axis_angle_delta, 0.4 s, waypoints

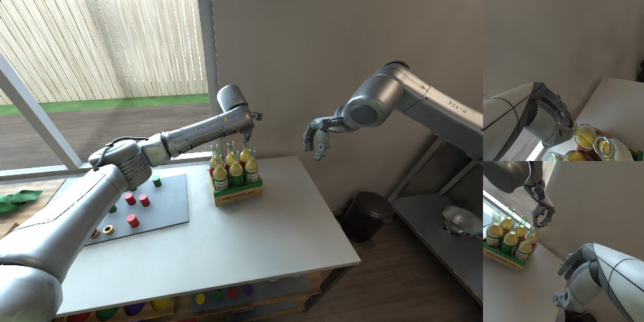R 605 -221 1132, 0 1 -100, 98 18 0, 35, tips 14 25 134, 26 76 136, 7 77 135, -11 44 71. L 794 -11 1062, 4 -1 -100, -96 26 -4, 19, tips 16 -32 134, 26 -68 136, 6 -68 135, -11 -43 66. Base. Camera 142 -1 1488, 76 1 -65, 1 -100 0

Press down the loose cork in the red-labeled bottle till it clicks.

right position: 0.0 0.0 0.0; gripper: 3.5; thumb: 0.0 0.0 0.0; middle: 0.0 0.1 0.0; ring: 0.0 0.0 0.0
left position: 0.1 0.0 0.3; gripper: 0.4; thumb: 0.3 -3.1 -1.2; index: -0.2 1.6 -0.6; middle: 0.0 1.4 -0.6; ring: 0.0 -0.1 -0.5
base: 0.0 0.0 0.0
